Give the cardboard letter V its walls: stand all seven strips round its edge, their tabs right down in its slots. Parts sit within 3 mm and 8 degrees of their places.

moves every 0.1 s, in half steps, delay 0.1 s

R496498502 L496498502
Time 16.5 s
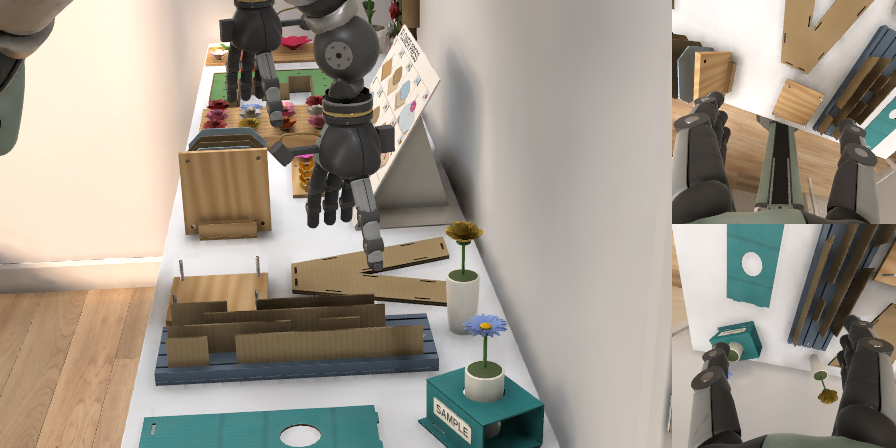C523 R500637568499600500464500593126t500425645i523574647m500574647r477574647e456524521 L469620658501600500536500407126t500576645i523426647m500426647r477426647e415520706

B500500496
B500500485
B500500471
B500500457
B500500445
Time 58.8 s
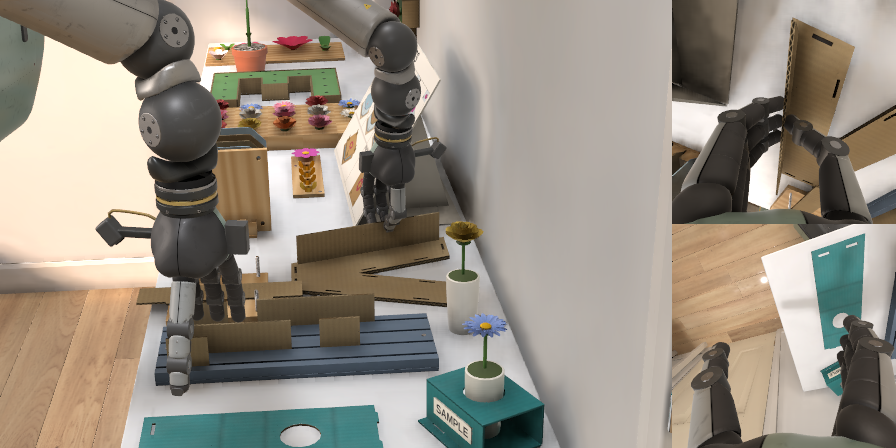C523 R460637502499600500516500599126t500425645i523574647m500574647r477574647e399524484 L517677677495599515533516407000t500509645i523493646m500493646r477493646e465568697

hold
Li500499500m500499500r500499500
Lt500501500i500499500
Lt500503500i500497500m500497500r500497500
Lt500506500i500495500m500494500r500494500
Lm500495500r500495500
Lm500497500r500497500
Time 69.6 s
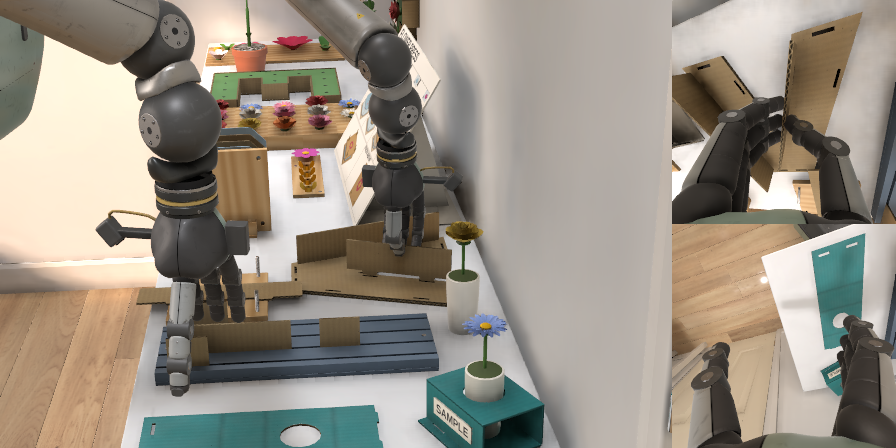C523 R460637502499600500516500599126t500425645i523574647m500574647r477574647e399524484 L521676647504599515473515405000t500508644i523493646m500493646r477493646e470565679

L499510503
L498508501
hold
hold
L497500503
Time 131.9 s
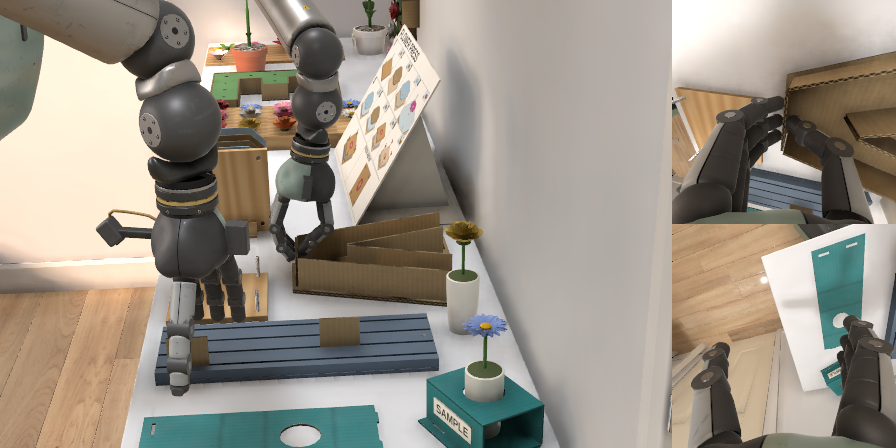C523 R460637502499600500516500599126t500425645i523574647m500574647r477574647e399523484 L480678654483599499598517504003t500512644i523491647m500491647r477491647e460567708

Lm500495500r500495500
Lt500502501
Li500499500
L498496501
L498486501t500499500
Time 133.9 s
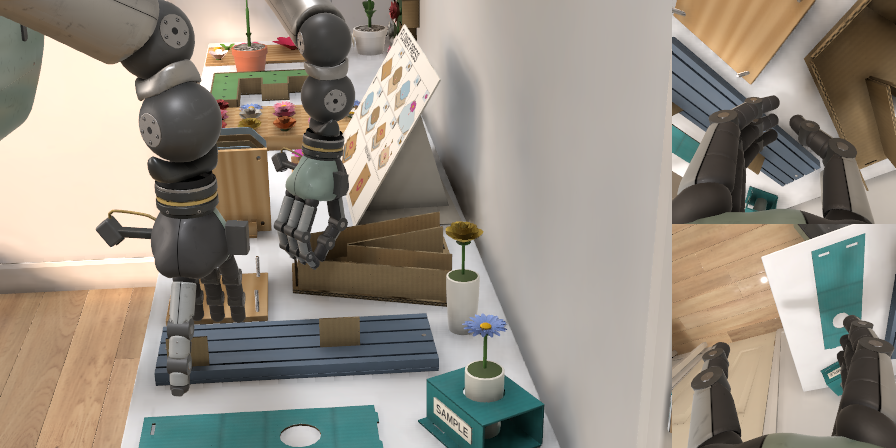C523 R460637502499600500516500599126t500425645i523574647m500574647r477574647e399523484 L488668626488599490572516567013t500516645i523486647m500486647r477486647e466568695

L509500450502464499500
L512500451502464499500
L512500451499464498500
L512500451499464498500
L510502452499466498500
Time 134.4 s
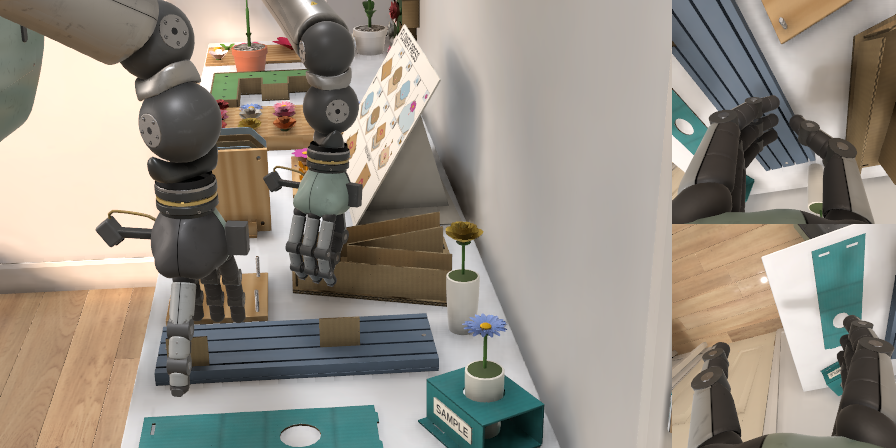C523 R460637502499600500516500599126t500425645i523574647m500574647r477574647e399524484 L491669611492599487545515588013t500516645i523486647m500486647r477486647e469571686

L509500450501464497500
L509500450502464499500
L511500450500464500500
L511500454499466498500
L508500457499468498500
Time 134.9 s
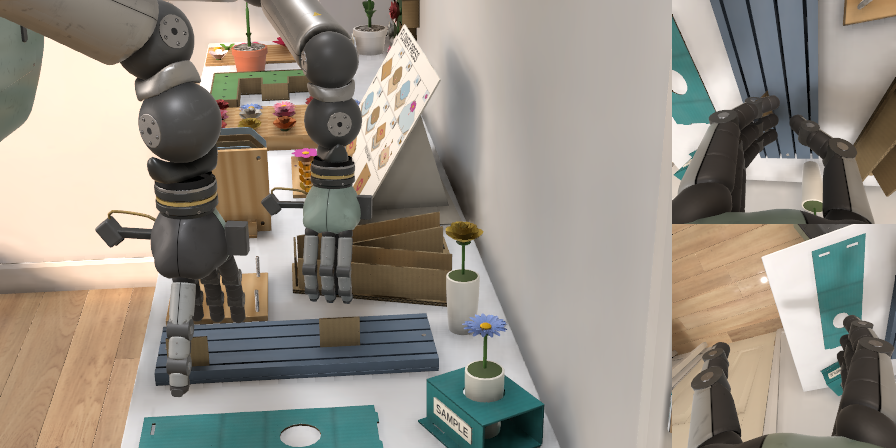C523 R460637502499600500516500599126t500425645i523574647m500574647r477574647e399524484 L495669596498599486510514598013t500516645i523486647m500486647r477486647e470575672

L507498466499474498500
L505498476500480500500e503500466
L503498486500488500500
L500498496
hold
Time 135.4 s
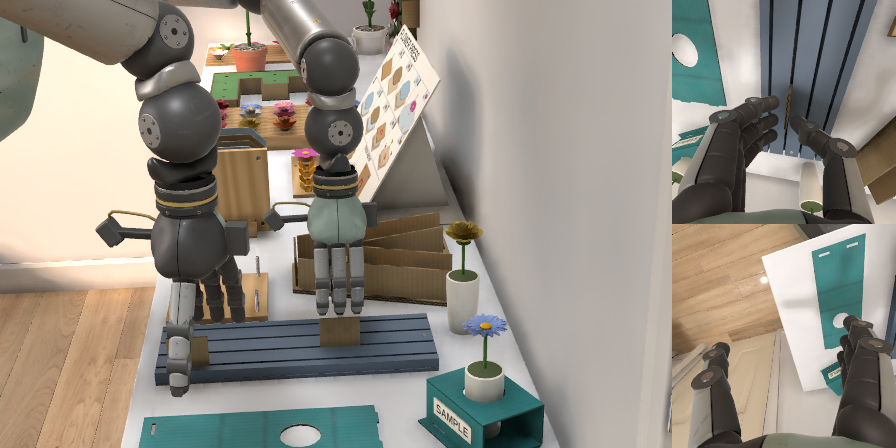C523 R460637502499600500516500599126t500425645i523574647m500574647r477574647e399524484 L496669590500599486495514599013t500516645i523486647m500486647r477486647e471575666

hold
hold
hold
L496512502499500498500
L494526502
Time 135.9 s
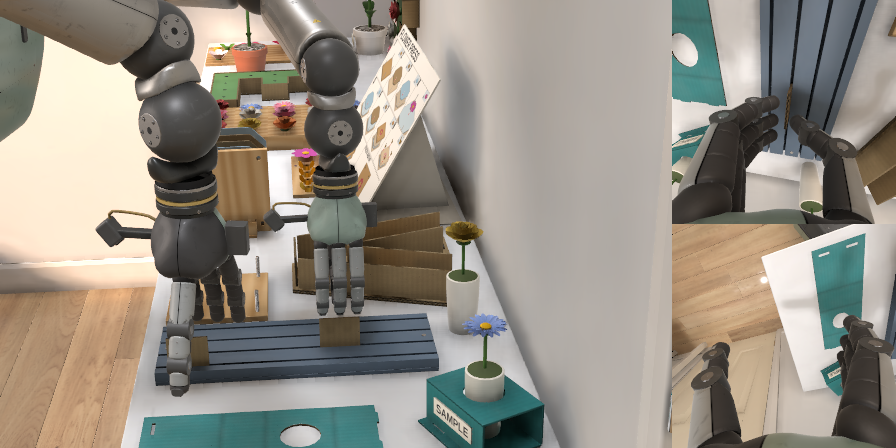C523 R460637502499600500516500599126t500425645i523574647m500574647r477574647e399524484 L496670590501599486495514599013t500516645i523486647m500486647r477486647e471576666

L495530504
L497524503
L497512503
hold
hold
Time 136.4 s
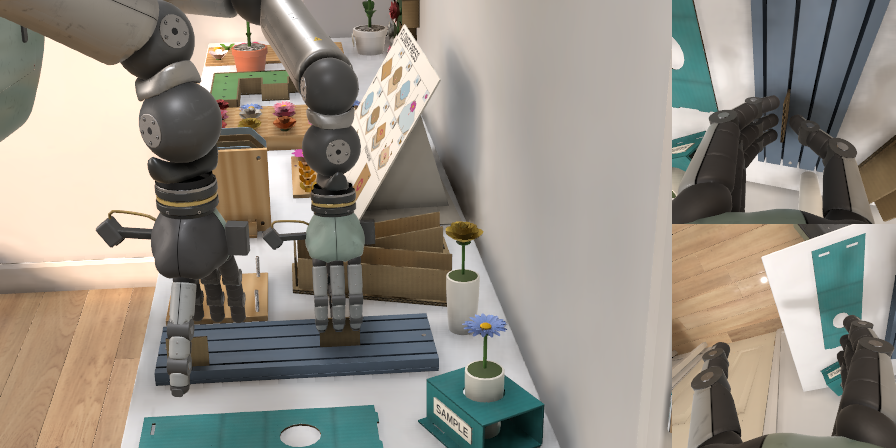C523 R460637502499600500516500599126t500425645i523574647m500574647r477574647e399524484 L496676590501599486495514599013t500516645i523486647m500486647r477486647e470579666

hold
Lt500498500i500502500m500503500r500502500
Lt500495500i500505500m500506500r500506500
Lt500495500
Lt500495500i500505500m500506500r500506500
Lt500495500i500505500m500506500r500506500
Lt500497500i500505500
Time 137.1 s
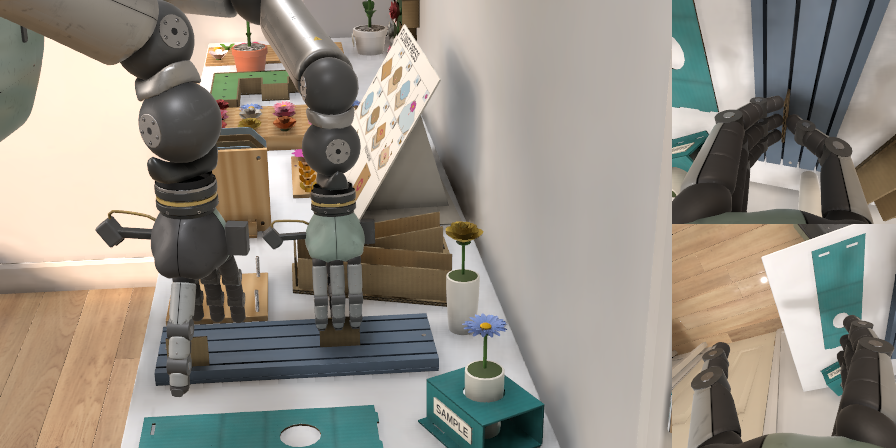C523 R460637502499600500516500599126t500425645i523574647m500574647r477574647e399524484 L496675590501599486495514599002t500511645i523491647m500492647r477492647e470579666

Lt500495498i500502499m500503498r500503499
L499500503t500487493i500505497m500507496r500506496
Lt500479488i500508495m500511494r500510494
Lt500478487i500510495m500512494r500511494
L498496501r500512495
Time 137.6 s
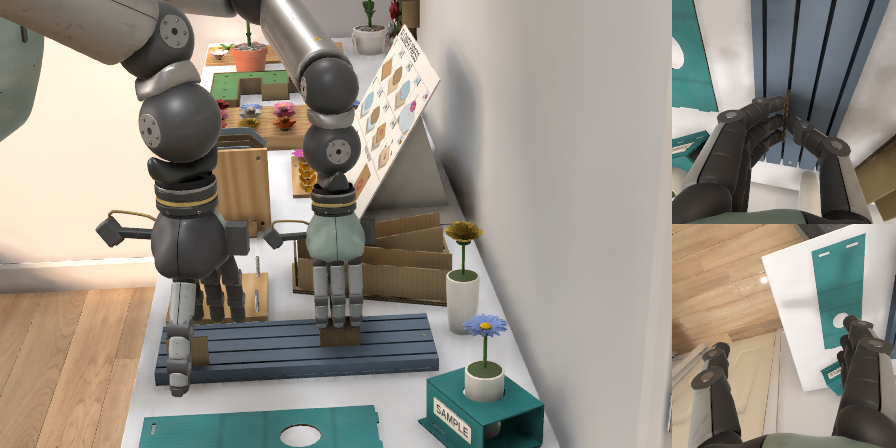C523 R460637502499600500516500599126t500425645i523574647m500574647r477574647e399524484 L496676590501599486495514599000t500509644i523493646m500494647r477494646e470579666

L498482501t500480489
L498466501
L497450503
L497440503
L498440510e501464508
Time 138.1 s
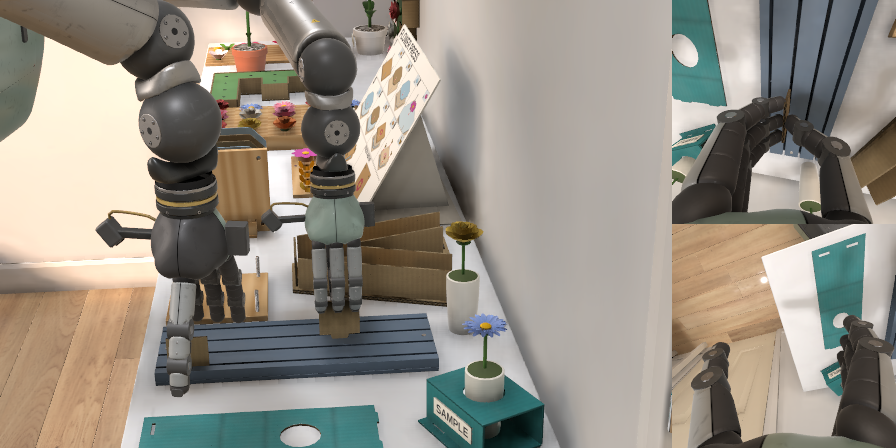C523 R460637502499600500516500599126t500425645i523574647m500574647r477574647e399524484 L496666590501599485495515599000t500509644i523493646m500493647r477494647e471574667

L498448516e501456513
L498468525e500460520
L496488528e499480518
L497496519
hold
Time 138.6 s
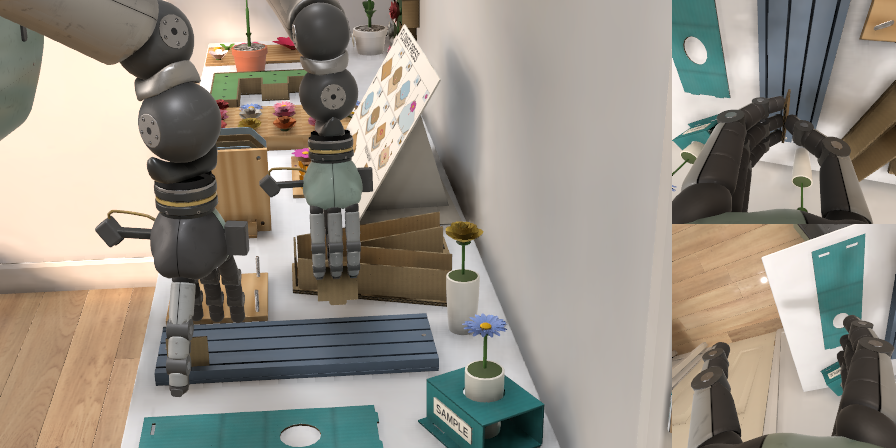C523 R460636502499600500516500599126t500425645i523574647m500574647r477574647e399523484 L496658595501599485495515599000t500509644i523493646m500493647r477494647e471567672

hold
hold
L506496515500492500500
L516498532500484500500
L523498549500476500500
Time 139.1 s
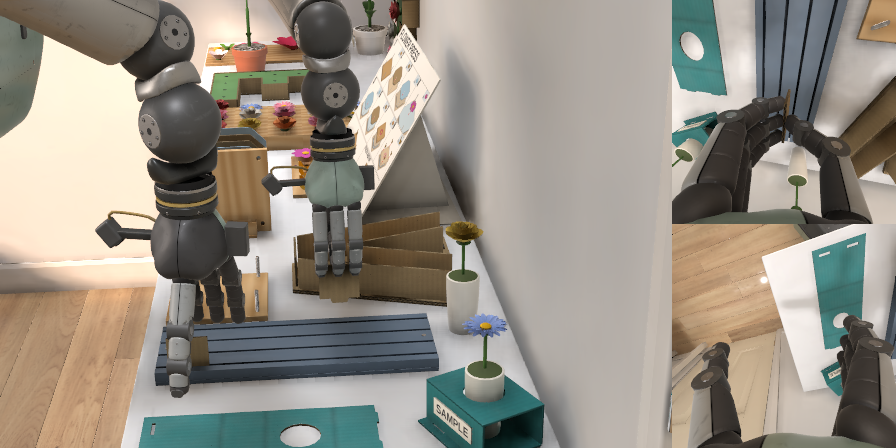C523 R460637502499600500516500599126t500425645i523574647m500574647r477574647e399523484 L498659598502599486489514598000t500509644i523493646m500493647r477494647e470567675

L529498559500470500500
L533498568500466500500
L537500571500464500500
L537500571500462500500
L537500571500462500500
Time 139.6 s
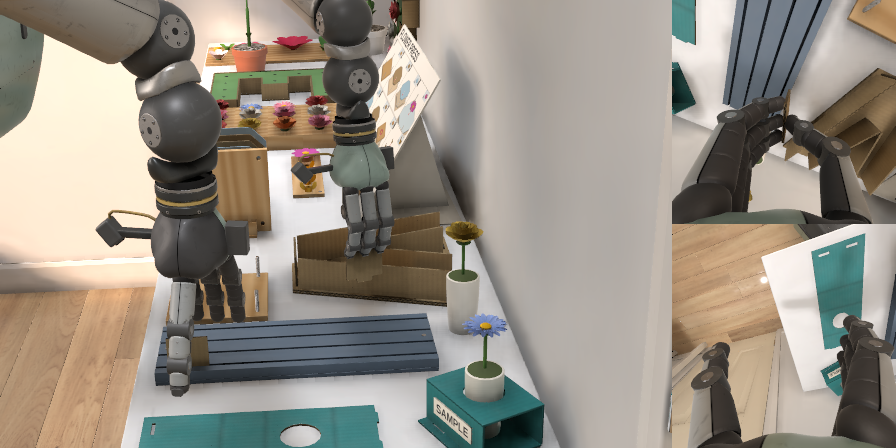C523 R460637502499600500516500599126t500425645i523574647m500574647r477574647e399523484 L507659616506599487458514590000t500509644i523493646m500493647r477494647e468568687

L538498573500462500500e489500535
L537498571500464500500e491494534
L537498571500464500500
L537496571502464499500
L537498571502462499500
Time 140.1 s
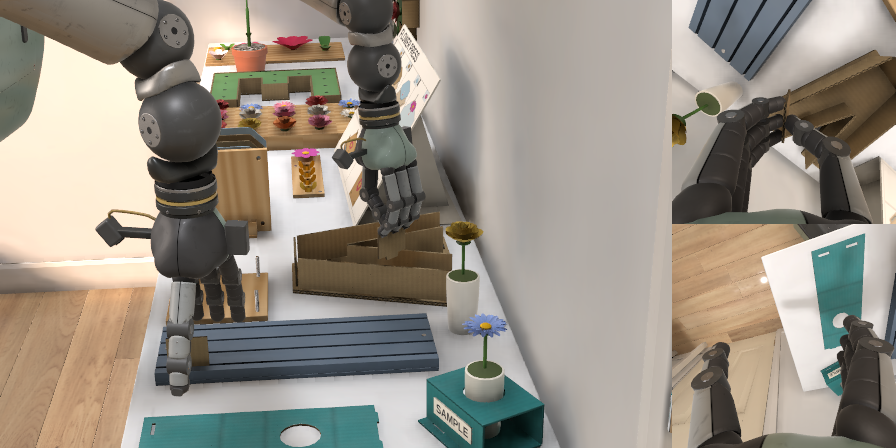C523 R460637502499600500516500599126t500425645i523574647m500574647r477574647e399524484 L518659635510599490430514570000t500509644i523493646m500493647r477494647e465568697

L537500571500462500500
L537500571500462500500
L537498571502464499500
L537498571502464499500
L536498569500462500500
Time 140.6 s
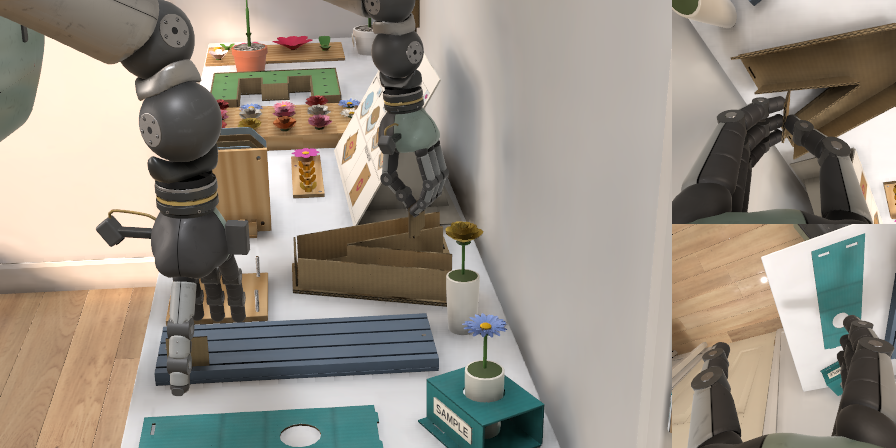C523 R460637502499600500516500599126t500425645i523574647m500574647r477574647e399524484 L528659653512599494411514544000t500509644i523493646m500494647r477494647e463569701

L538498569500462500500e505500496
L538498569500464500500e507498491
L538498569502464499500
L535502568502464499500
L527510554502470499500
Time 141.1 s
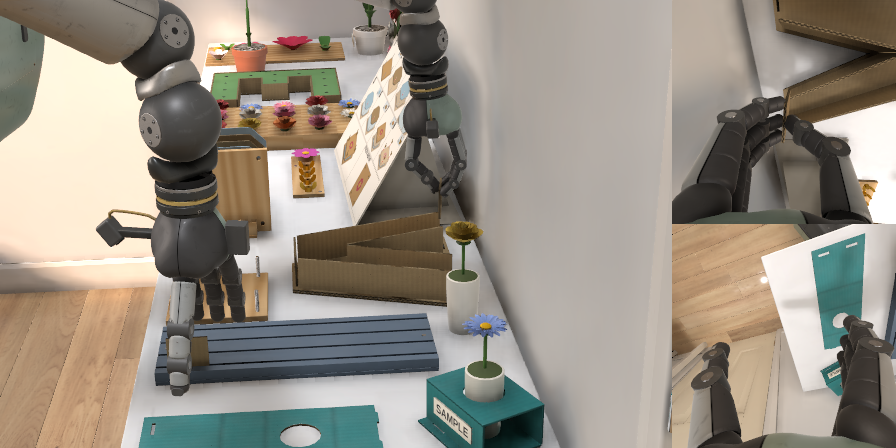C523 R460637503499600500516500599126t500425645i523574647m500574647r477574647e399524484 L540659674513599499401513508000t500509644i523493646m500494647r477494647e464570700

L520524542501478497500
L511542521499488498500
L502556510
L498552501
L497542499
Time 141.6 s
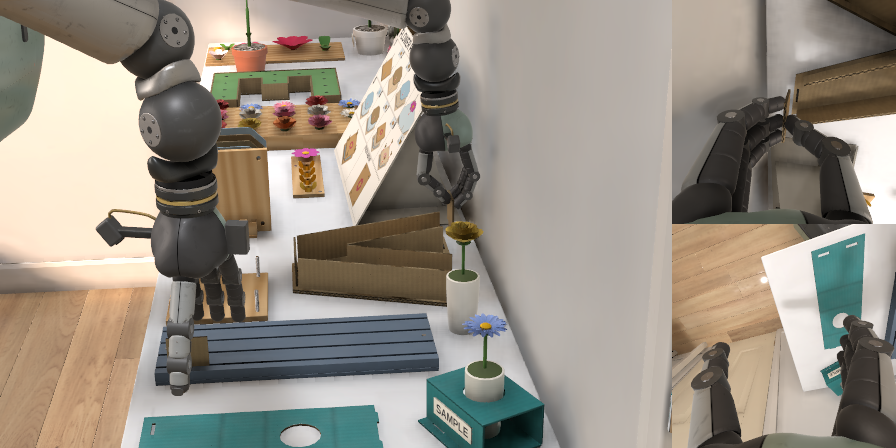C523 R460637503499600500516500599126t500425645i523574647m500574647r477574647e399524484 L544669680513599500401513497000t500509644i523493646m500494647r477494647e465576697

L497520499
L496504502
hold
hold
hold
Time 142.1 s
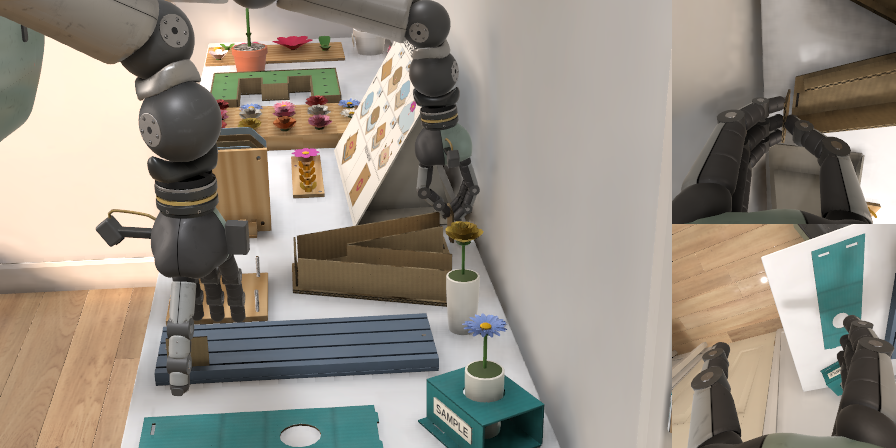C523 R460637503499600500516500599126t500425645i523574647m500574647r477574647e399524484 L544674680513599500401513497000t500509644i523493646m500494647r477494647e465579696

hold
L496498500m500513494r500512494
hold
L496498500
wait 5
L492498497
L487498495
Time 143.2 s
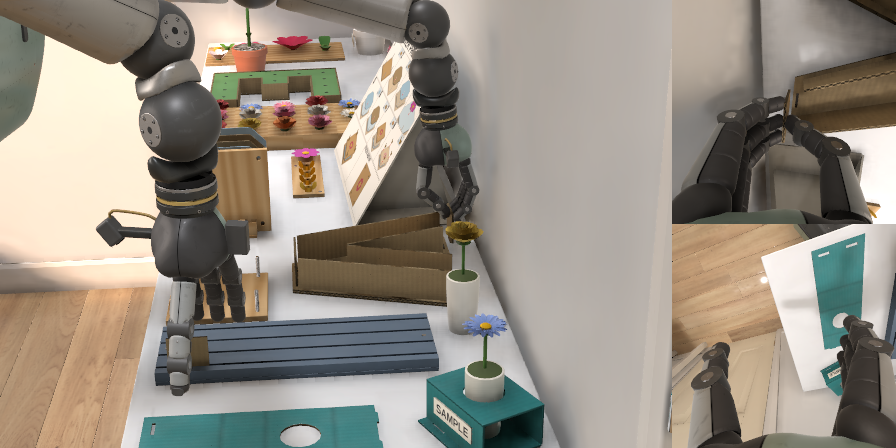C523 R460637502499600500516500599126t500425645i523574647m500574647r477574647e399524484 L543674679513599500401513497000t500509644i523493646m500494647r477494646e465579696

L485500495
L487502495
L490502496
L492502497
L494504501
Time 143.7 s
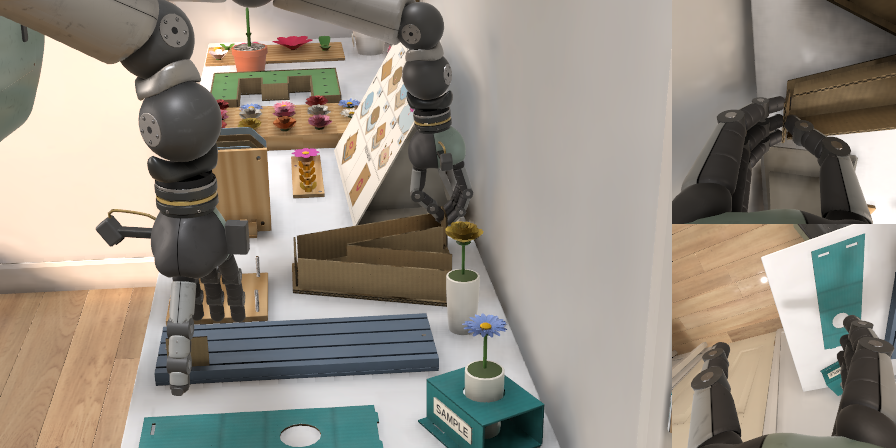C523 R460637503499600500516500599126t500425645i523574647m500574647r477574647e399524484 L541674678513599500401513497000t500509644i523493646m500494647r477494646e464579699

L496506500
L498506501
L498506501
L496508500
L496508500
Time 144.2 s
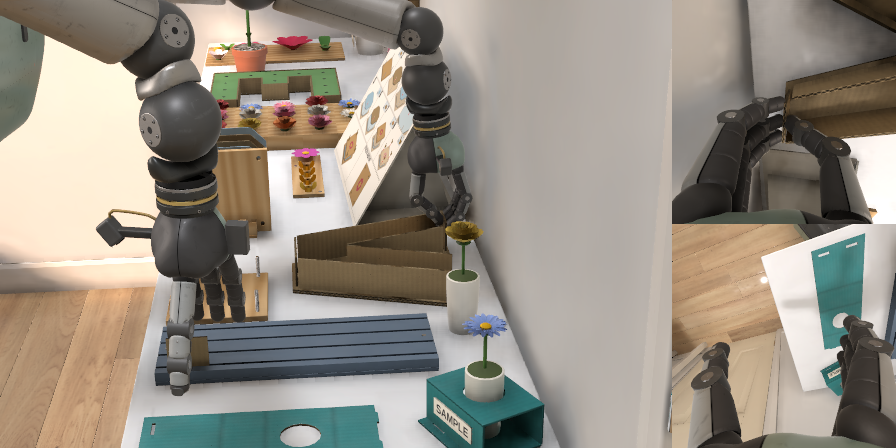C523 R460637503499600500516500599126t500425645i523574647m500574647r477574647e399524484 L540677678513599500401513497000t500509644i523493646m500494647r477494646e464581698

L496506502
hold
hold
L498502501
hold
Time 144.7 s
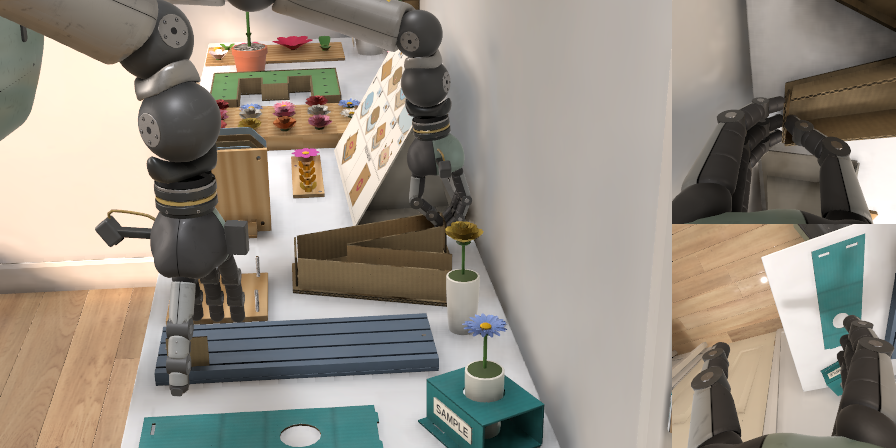C523 R460637502499600500516500599126t500425645i523574647m500574647r477574647e399524484 L541677678513599500401513497000t500509644i523493646m500494647r477494646e464581698

hold
hold
Lt500489495i500505498m500507497r500507497
Lt500499500i500501500m500501500r500501500
Lt500501500i500499500m500499500r500499500
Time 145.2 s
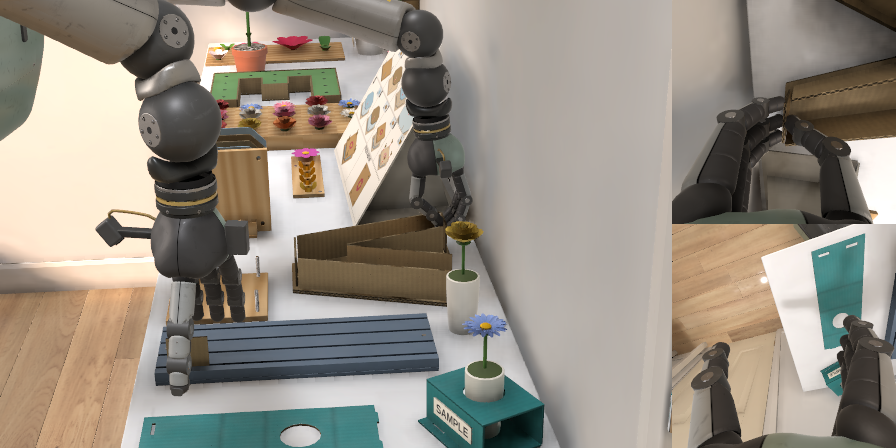C523 R460637502499600500516500599126t500425645i523574647m500574647r477574647e399524484 L541677678513599500401513497000t500509644i523492646m500493647r477494646e464581698

hold
Lt500500499i500499500m500499500r500499500
Lt500501500i500499500m500499500r500499500
Lt500504500i500495500m500495500r500496500
Lt500506500i500495500m500494500r500493500
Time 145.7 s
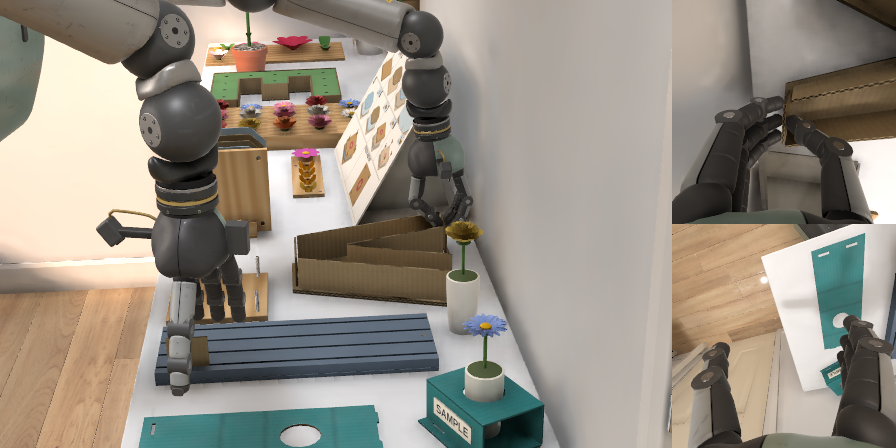C523 R460637503499600500516500599126t500425645i523574647m500574647r477574647e399524484 L541678678513599500401513497004t500512645i523490646m500491647r477491647e464581698

Lr500494500
Lt500502500r500497500
Lr500499500
L496496502
L496486502
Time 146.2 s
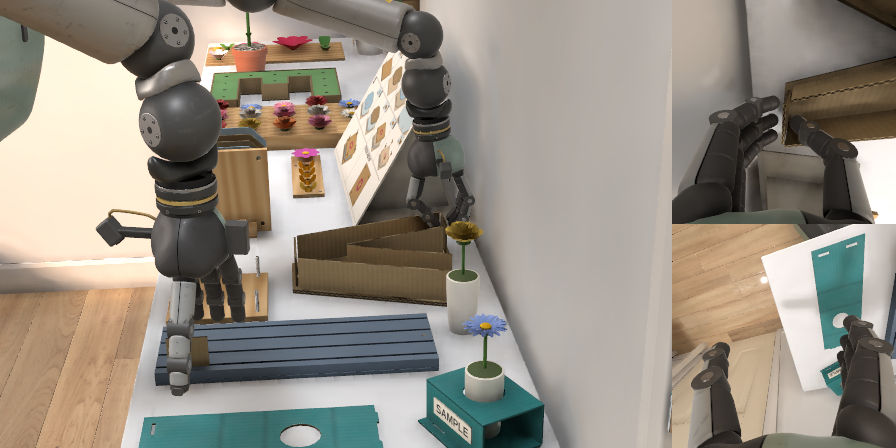C523 R460637502499600500516500599126t500425645i523574647m500574647r477574647e399524484 L540678678513599500401513497013t500516645i523486646m500486647r477486647e464581698

L498468501
L491456495500502500500e503470503
L479454481498508501500e498468512
Re505504502 L463464464499516503500e493482518
L443484444497526503500e492492521
